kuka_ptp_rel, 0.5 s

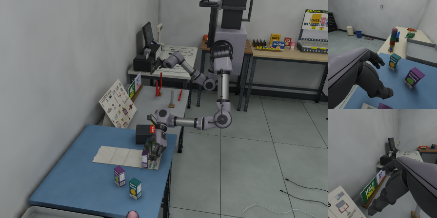R joints 2 -3 129 135 78 -100, 519 -283 1100, 70 -10 -71, 10 -97 23, 96, tips 15 -12 123, 26 105 124, 5 106 125, -16 106 122, -40 102 103. L joints -14 30 100 -23 -87 148, 364 585 960, 53 37 -76, 57 -82 0, 68, tips 15 -5 124, 24 -88 126, 5 -88 125, -11 -40 65, -27 -38 59. Torso joints 577. Base. Camera 111 1774 1865, 13 -87 -47, -99 -16 3

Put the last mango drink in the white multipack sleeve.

R: PTP_REL {A1 -0.01, A2 0.10, A3 0.02, A4 0.06, A5 0.05, A6 0.02}
L: PTP_REL {A1 21.38, A2 4.74, A3 -30.87, A4 6.38, A5 -2.00, A6 6.79}
